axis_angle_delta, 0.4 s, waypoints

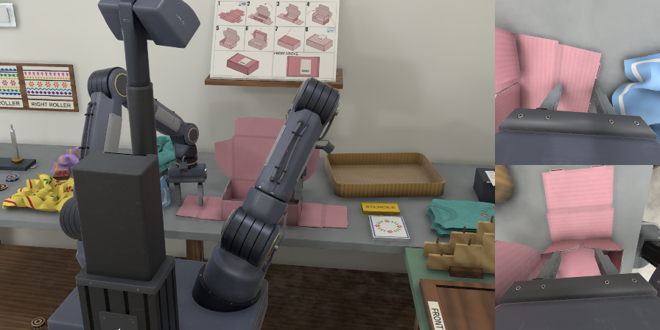R 485 -256 78, 2 -1 -100, -100 -8 -2, 64. L 457 81 16, -7 -6 -100, -14 99 -5, 57. Base. Camera -1017 -443 801, 90 21 -39, 22 -98 -1

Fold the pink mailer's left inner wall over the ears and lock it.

right position: 0.0 0.1 -1.0; rotation: 0.38 0.87 0.30 1.2; gripper: 6.4
left position: -0.3 -0.5 0.9; rotation: -0.22 0.17 -0.96 9.1; gripper: 5.6
base: 0.0 0.0 0.0
